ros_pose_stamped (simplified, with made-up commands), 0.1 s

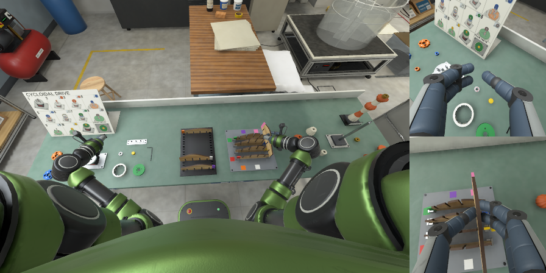R 474 -389 178, 67 -7 -74, -5 -100 5, 0, tips 0 -8 145, 12 9 146, -12 9 146. L 458 505 256, 63 44 -64, 57 -82 0, 13, tips 0 15 145, 12 -14 146, -12 -14 146. Base. Camera 96 -4 921, 46 -3 -88, -6 -100 0
right_pose: {position: {x: 0.4735, y: -0.3890, z: 0.1781}, orientation: {x: 0.933, y: -0.015, z: 0.357, w: 0.033}}
right_gripper: {position: 0.0000}
right_thumb: {thumb_x: 0.0000, thumb_y: -0.0082, thumb_z: 0.1446}
right_index: {index_x: 0.0115, index_y: 0.0089, index_z: 0.1462}
right_middle: {middle_x: -0.0115, middle_y: 0.0085, middle_z: 0.1463}
left_pose: {position: {x: 0.4583, y: 0.5054, z: 0.2559}, orientation: {x: -0.865, y: -0.271, z: -0.403, w: 0.126}}
left_gripper: {position: 0.0127}
left_thumb: {thumb_x: 0.0000, thumb_y: 0.0155, thumb_z: 0.1451}
left_index: {index_x: 0.0115, index_y: -0.0144, index_z: 0.1464}
left_middle: {middle_x: -0.0115, middle_y: -0.0144, middle_z: 0.1464}
base: {forward: 0.0000, left: 0.0000, turn_left: 0.000}

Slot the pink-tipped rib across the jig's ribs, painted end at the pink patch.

right_pose: {position: {x: 0.4719, y: -0.3851, z: 0.1645}, orientation: {x: 0.932, y: -0.013, z: 0.360, w: 0.050}}
right_thumb: {thumb_x: 0.0000, thumb_y: 0.0119, thumb_z: 0.1336}
right_index: {index_x: 0.0115, index_y: -0.0101, index_z: 0.1362}
right_middle: {middle_x: -0.0115, middle_y: -0.0114, middle_z: 0.1354}
left_pose: {position: {x: 0.4583, y: 0.5055, z: 0.2558}, orientation: {x: -0.865, y: -0.271, z: -0.403, w: 0.126}}
left_gripper: {position: 0.0128}
left_thumb: {thumb_x: 0.0000, thumb_y: 0.0157, thumb_z: 0.1452}
left_index: {index_x: 0.0115, index_y: -0.0140, index_z: 0.1462}
left_middle: {middle_x: -0.0115, middle_y: -0.0140, middle_z: 0.1462}
base: {forward: 0.0001, left: -0.0002, turn_left: 0.000}
